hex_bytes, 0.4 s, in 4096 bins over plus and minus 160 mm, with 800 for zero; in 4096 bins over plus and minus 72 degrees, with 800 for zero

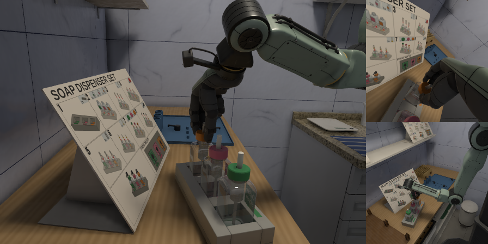R 58 194 587, 1 100 0, -24 0 97, 33, tips 19 31 148, 31 83 150, 8 83 150, -14 51 68. Base. Camera 341, 1 28 96, 100 -4 0

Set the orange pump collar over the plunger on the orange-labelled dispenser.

7FF8037F98007FC876B007F37C08037FF81F805800838802800800800800800800
